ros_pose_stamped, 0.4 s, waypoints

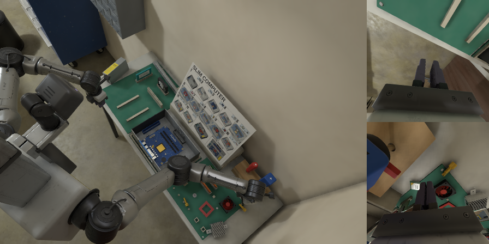R 479 -610 75, 8 5 -100, -79 -61 -9, 1. L 438 226 114, -3 -6 -100, -4 -100 6, 14. Base. Camera 93 -423 1254, 40 19 -90, 57 -82 8
right_pose: {position: {x: 0.4786, y: -0.6100, z: 0.0747}, orientation: {x: -0.897, y: 0.440, z: -0.027, w: 0.039}}
right_gripper: {position: 0.0015}
left_pose: {position: {x: 0.4382, y: 0.2262, z: 0.1136}, orientation: {x: 0.999, y: -0.018, z: -0.013, w: 0.031}}
left_gripper: {position: 0.0143}
base: {forward: 0.0000, left: 0.0000, turn_left: 0.000}

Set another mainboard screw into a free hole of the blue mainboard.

right_pose: {position: {x: 0.4516, y: -0.5468, z: 0.1368}, orientation: {x: -0.783, y: 0.581, z: -0.090, w: 0.202}}
right_gripper: {position: 0.0000}
left_pose: {position: {x: 0.4276, y: 0.1482, z: 0.1622}, orientation: {x: 0.985, y: 0.039, z: -0.076, w: 0.149}}
left_gripper: {position: 0.0168}
